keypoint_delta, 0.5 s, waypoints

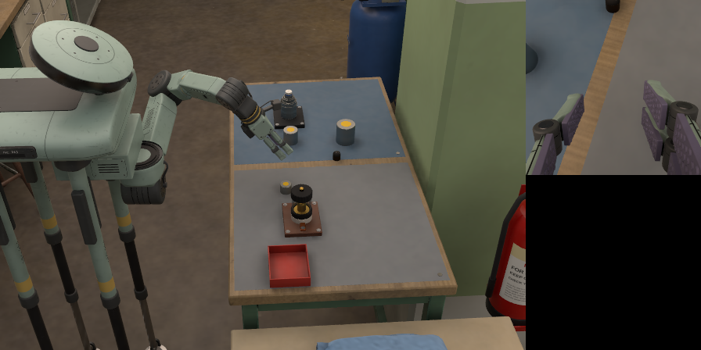R 16 1098 1575, 52 84 19, 32 1 -95, 54. Base. Camera 1196, -2 61 79, 100 3 0

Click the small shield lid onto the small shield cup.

R491523413509504485493502481 B500500500
